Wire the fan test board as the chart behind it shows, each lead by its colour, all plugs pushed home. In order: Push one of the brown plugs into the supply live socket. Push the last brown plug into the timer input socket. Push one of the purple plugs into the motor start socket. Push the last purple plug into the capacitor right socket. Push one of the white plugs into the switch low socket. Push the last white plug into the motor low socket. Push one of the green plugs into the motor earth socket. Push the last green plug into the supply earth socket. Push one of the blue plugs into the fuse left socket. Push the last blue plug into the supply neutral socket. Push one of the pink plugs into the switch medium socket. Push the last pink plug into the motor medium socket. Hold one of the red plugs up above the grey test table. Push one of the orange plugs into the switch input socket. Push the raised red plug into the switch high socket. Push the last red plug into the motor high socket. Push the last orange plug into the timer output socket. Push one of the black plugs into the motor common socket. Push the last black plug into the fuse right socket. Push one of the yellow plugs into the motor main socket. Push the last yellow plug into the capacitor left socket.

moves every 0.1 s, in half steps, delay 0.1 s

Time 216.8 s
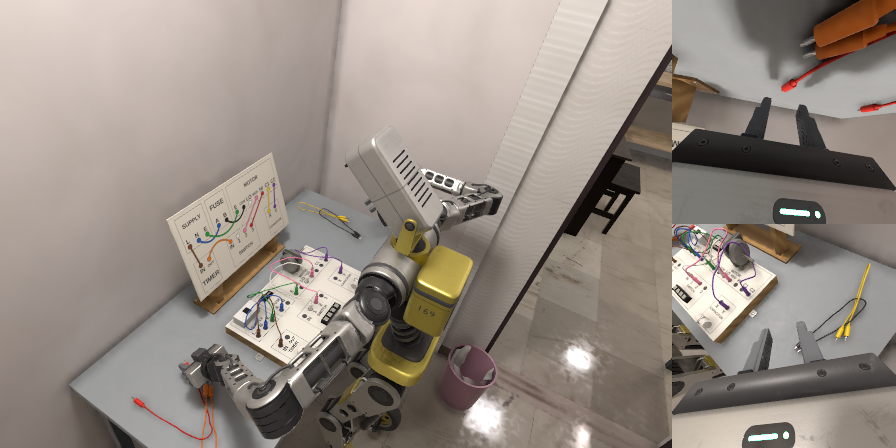C539 R560738567430566474465500594035e658697539 L429771410435562544443500418036e497689341

L498504501501508502485
L498506501501516502500
L498508501501518502500
L498508501500516500500
L498508501500514500500
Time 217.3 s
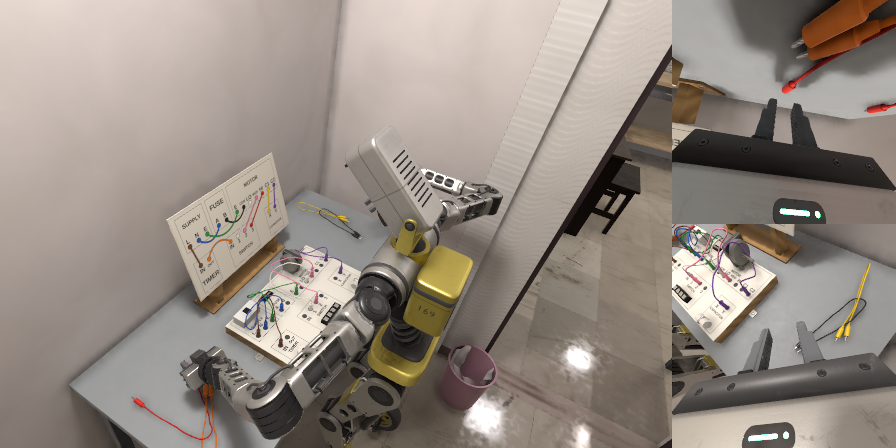C539 R560738567430566474465500594035e658697539 L429772410440561551435500424021e496689342

L498506501501514502500
L497510499500514500500e485488513
L496518497498514501500e468480529
L499524503500514500500e458478540
L505524504501510497500e454476549
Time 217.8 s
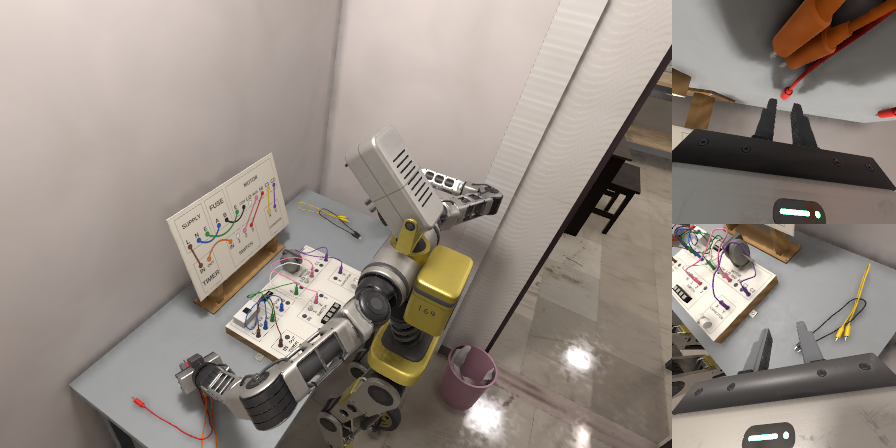C539 R560738567430566474465500594035e658697539 L428775410446561558426499433021e490686347

L503518501e458474549
L497506499e477482529
hold
hold
L500502500501500502479
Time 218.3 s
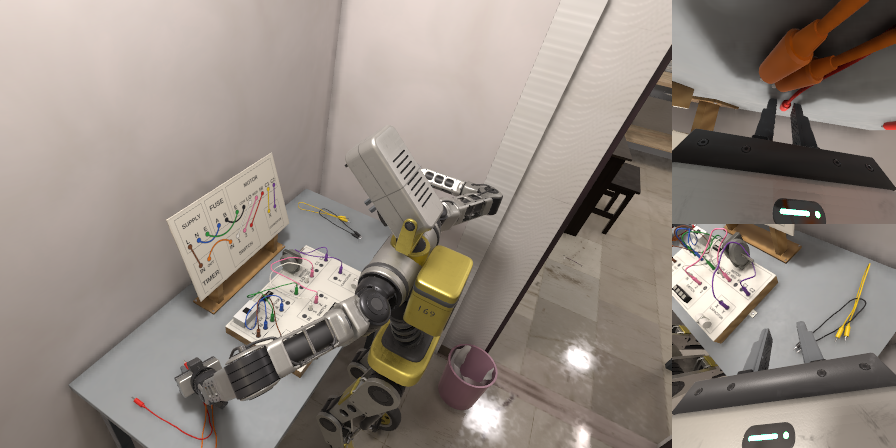C539 R560738567430566474465500594035e658697539 L429778411449561560424500435021e484682354

hold
hold
hold
hold
hold
L500494500
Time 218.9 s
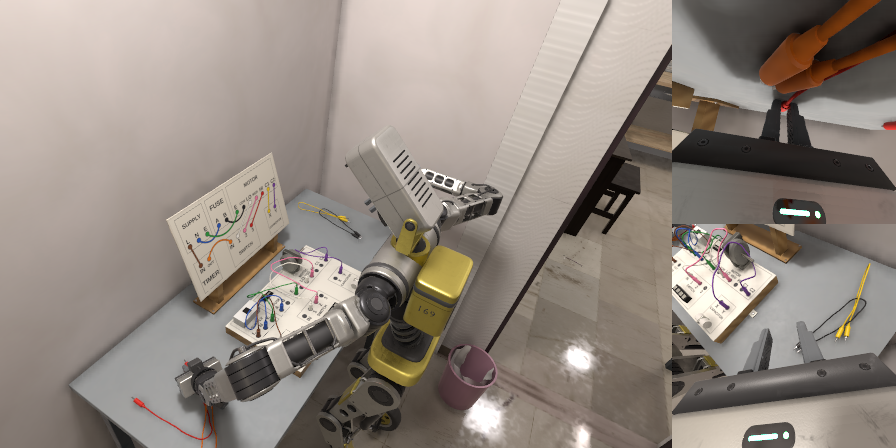C539 R560738567430566474465500594035e658697539 L429778411448561560424500435011e484683354

L500484500
L500466500499500498500
L501452497499496498500e526472476
L502442495497488495500e521452488
L505440493494480490500e505418520
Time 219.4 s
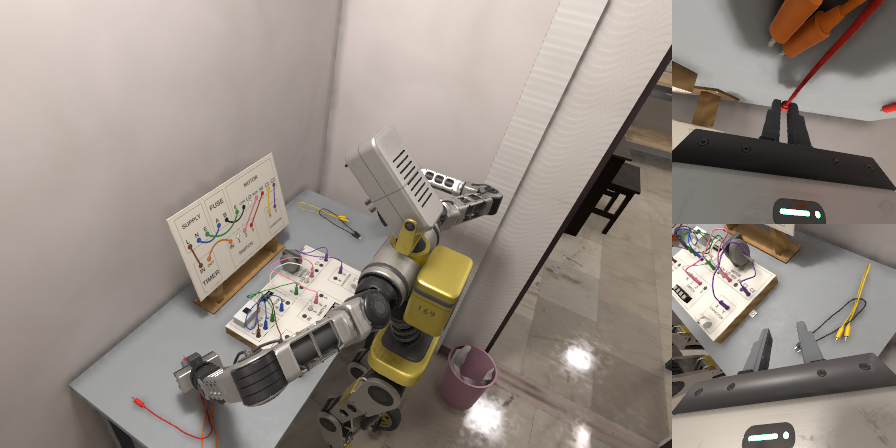C539 R560738567430566474465500594035e658697539 L429769410447562558427501432011e489676349

L506442485489468485500e485382568
L507446475487458482500e482372602
L508446470486450478500e494376616
L511442466485444477500e511386618
L514450472487450477500e520412597
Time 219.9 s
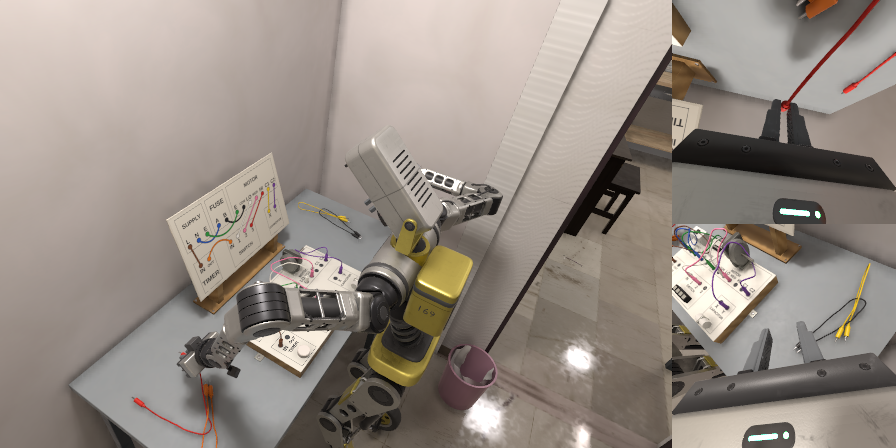C539 R560738567430566474465500594035e658697539 L431753403443577528458502409011e488645373

L511468482493466483500e519450558
L505482488496478489500e515476523
L503484489498482492500e514484501
L505482493498482492500e515486494
L506484494498484492500e515488494
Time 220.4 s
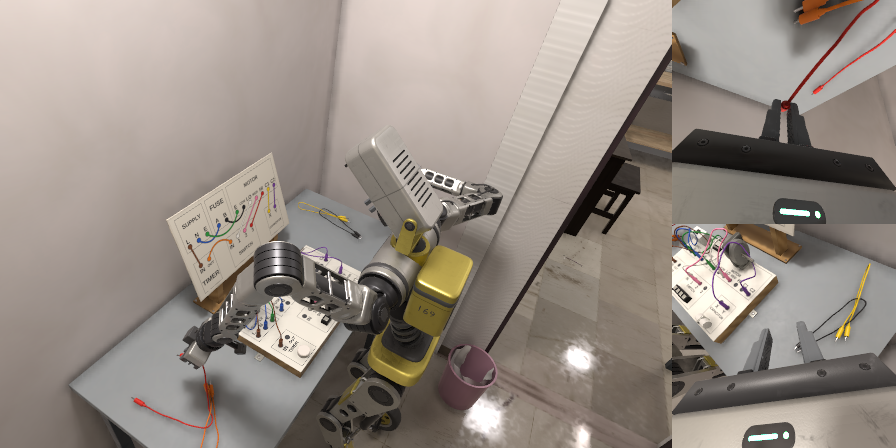C539 R560738567430566474465500594035e658697539 L433747400447584512481502402011e493637379

L505484493498484492500e515490494
L504482491498482492500e516490491
L506480490499480489500e516492484
L510482490500480488500e516492488
L510480490500480488500e516490496
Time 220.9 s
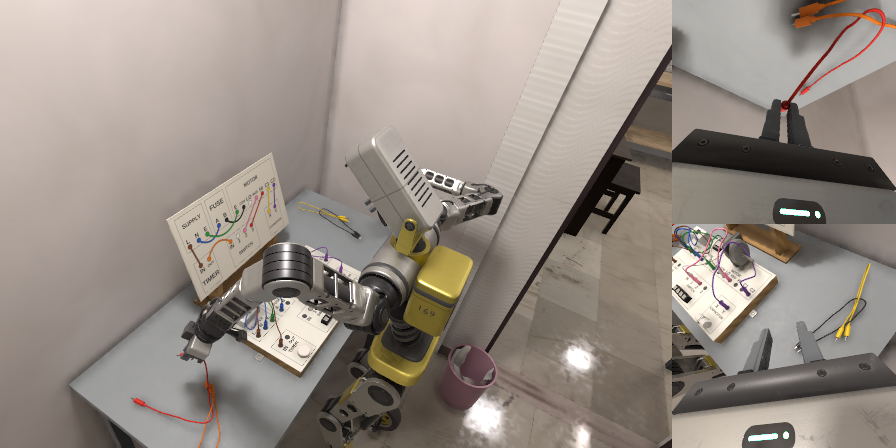C539 R560738567430566474465500594035e658697539 L435742398453588503498502400011e497635376

L509480491500480488500e513492495
L507480492500478488500e514498483
L511472487501470486500e517508456
L517456481503456477500e522520433
L521442477509444472500e521530424
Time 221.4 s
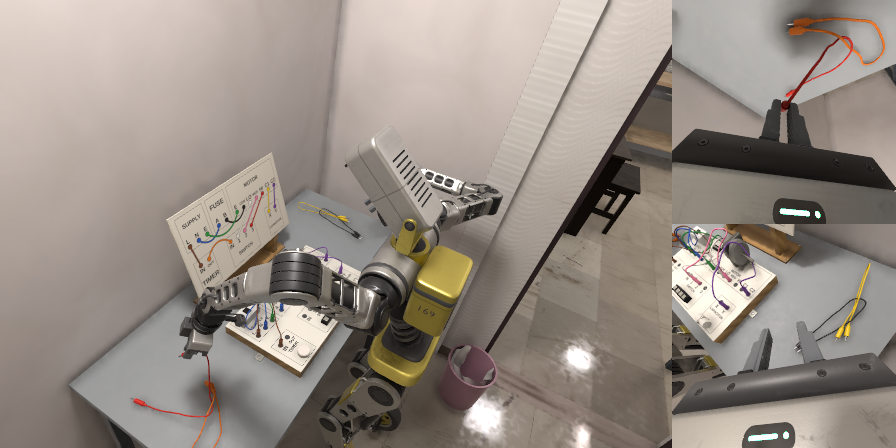C539 R560738567430566474465500594035e658697539 L438734394465594493525502403011e502635368

L526438476513440470500e518536430
L525436479514438472500e516524454
L523436480517438472500e518506479
L521436481520438475500e519506480
L520434482522438478500e520514470
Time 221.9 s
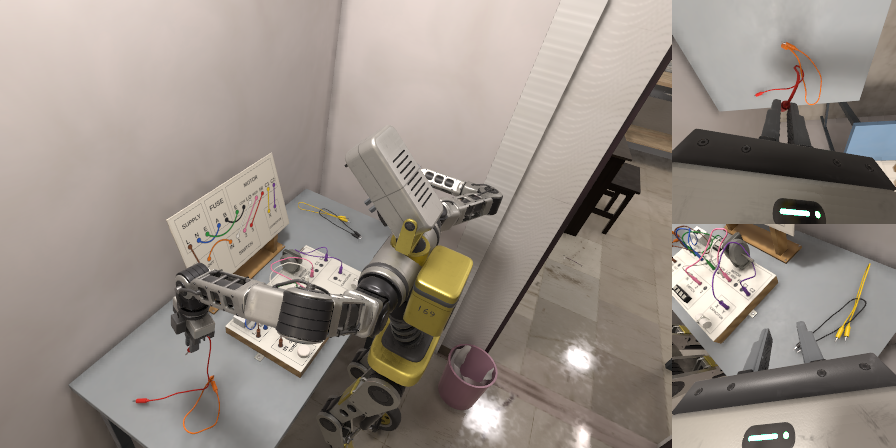C539 R560738567430566473465500594035e658697539 L445715388496600499577502436011e507641356

L520436482524438482500e525512470
L518434483526440485500
L517434486527440487500e533514465
L514434488529440491500e537518463
L512434484531438494500e543520462
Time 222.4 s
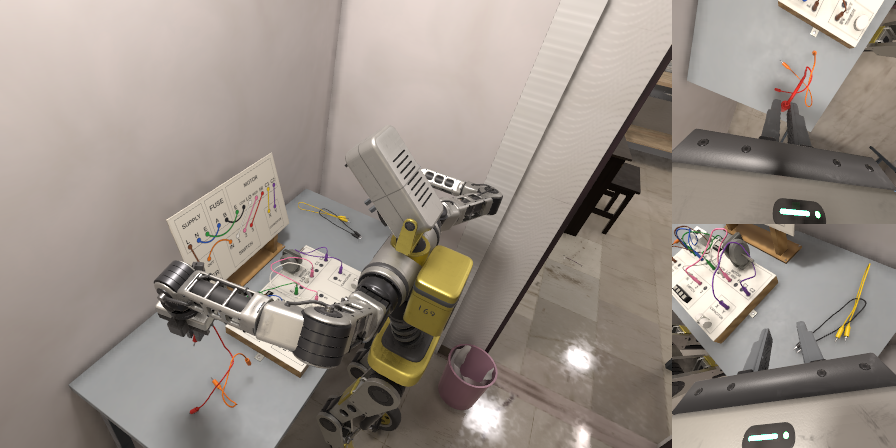C539 R560738567430566474465500594035e658697539 L449699385501598522598503482011e515644347

L512432484531438499500e549524461
L510432485531440501500e550532458
L507432484530440504500e552534462
L505432484530440508500e558528468
L505432481527440512500e564522475
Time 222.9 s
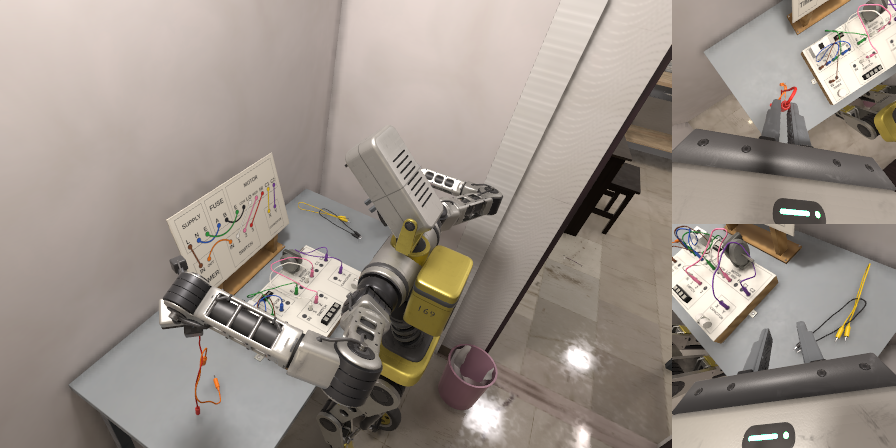C539 R560738567430566474465500594035e658697539 L451681380480587544592502538011e529652337

L505434481526442513500e563518481
L504440482523448512500e553520484
L503452485518460511500e537520488
L501468490511474508500e523518492
L500482496507484505500e512514493
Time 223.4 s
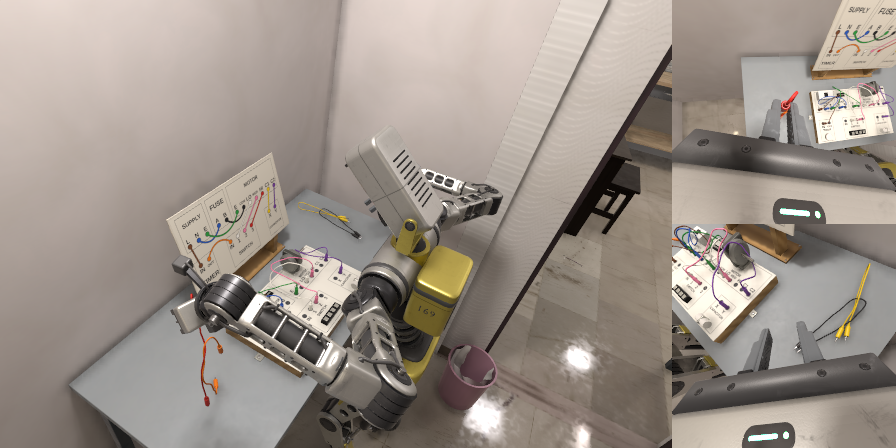C539 R560738567430566474465500594035e658697539 L452667376451575545568500573011e541657333

L499492498504492503500e501512493
Le497510495
hold
hold
hold
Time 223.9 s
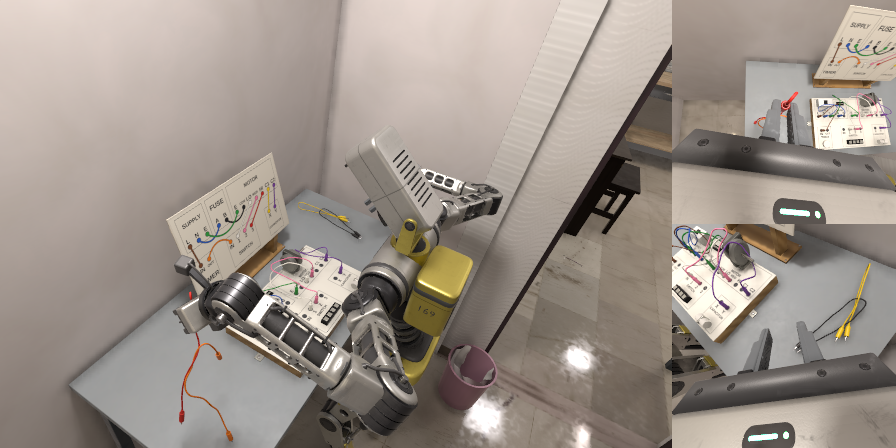C539 R560738567430566474465500594035e658697539 L452666376450574545566500575011e541658332

hold
hold
hold
hold
hold
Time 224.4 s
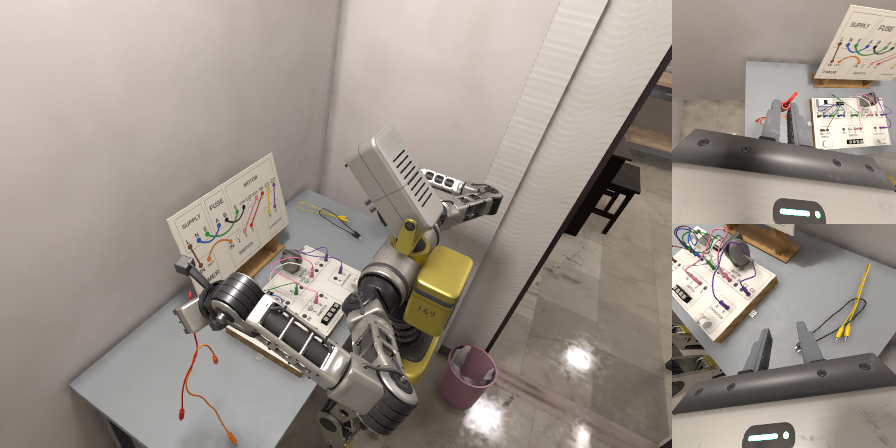C539 R560738567430566474465500594035e658697539 L452666376450574545566500575011e541658332

hold
hold
hold
hold
hold
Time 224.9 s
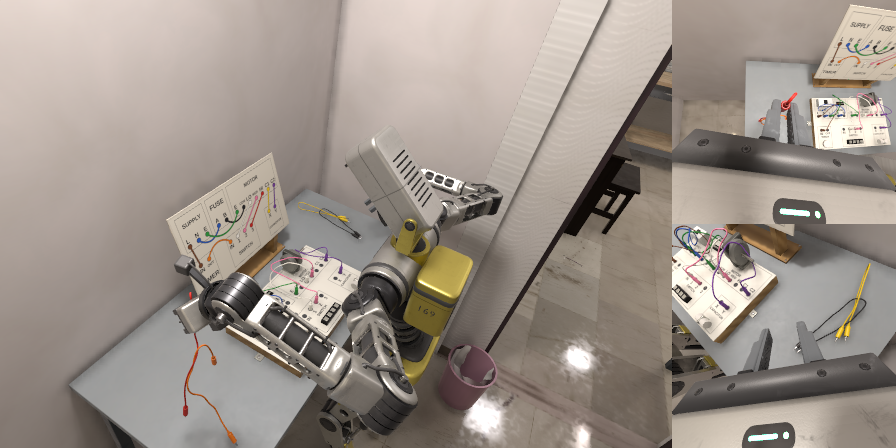C539 R560738567430566474465500594035e658697539 L452666376450574545566500575011e541658332

hold
hold
hold
hold
hold
